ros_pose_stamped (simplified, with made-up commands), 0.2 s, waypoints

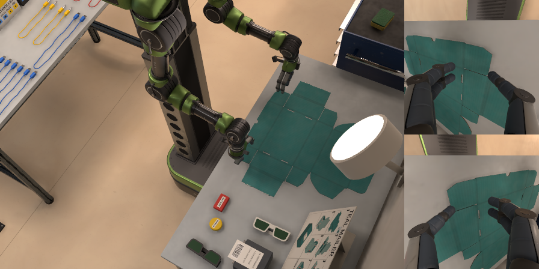R 326 -184 69, 0 47 -88, 0 88 47, 60, tips 0 -39 146, 12 38 147, -12 38 147. L 327 181 69, 0 -47 -88, 0 88 -47, 59, tips 0 39 146, 12 -38 147, -12 -38 147. Base. Camera 821 -954 1832, -34 37 -86, 85 51 -12
right_pose: {position: {x: 0.3263, y: -0.1842, z: 0.0689}, orientation: {x: 0.000, y: -0.970, z: -0.241, w: 0.001}}
right_gripper: {position: 0.0597}
right_thumb: {thumb_x: 0.0000, thumb_y: -0.0393, thumb_z: 0.1457}
right_index: {index_x: 0.0115, index_y: 0.0375, index_z: 0.1467}
right_middle: {middle_x: -0.0115, middle_y: 0.0375, middle_z: 0.1467}
left_pose: {position: {x: 0.3273, y: 0.1807, z: 0.0691}, orientation: {x: -0.002, y: -0.970, z: 0.243, w: 0.001}}
left_gripper: {position: 0.0595}
left_thumb: {thumb_x: 0.0000, thumb_y: 0.0389, thumb_z: 0.1457}
left_index: {index_x: 0.0115, index_y: -0.0377, index_z: 0.1465}
left_middle: {middle_x: -0.0115, middle_y: -0.0377, middle_z: 0.1465}
base: {forward: 0.0000, left: 0.0000, turn_left: 0.000}

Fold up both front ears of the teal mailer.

right_pose: {position: {x: 0.3238, y: -0.1863, z: 0.0446}, orientation: {x: -0.001, y: -0.970, z: -0.241, w: 0.001}}
right_gripper: {position: 0.0596}
right_thumb: {thumb_x: 0.0000, thumb_y: -0.0391, thumb_z: 0.1450}
right_index: {index_x: 0.0115, index_y: 0.0374, index_z: 0.1472}
right_middle: {middle_x: -0.0115, middle_y: 0.0374, middle_z: 0.1472}
left_pose: {position: {x: 0.3242, y: 0.1799, z: 0.0448}, orientation: {x: -0.002, y: -0.970, z: 0.243, w: 0.001}}
left_gripper: {position: 0.0597}
left_thumb: {thumb_x: 0.0000, thumb_y: 0.0396, thumb_z: 0.1459}
left_index: {index_x: 0.0115, index_y: -0.0376, index_z: 0.1469}
left_middle: {middle_x: -0.0115, middle_y: -0.0376, middle_z: 0.1469}
base: {forward: -0.0002, left: -0.0002, turn_left: 0.000}
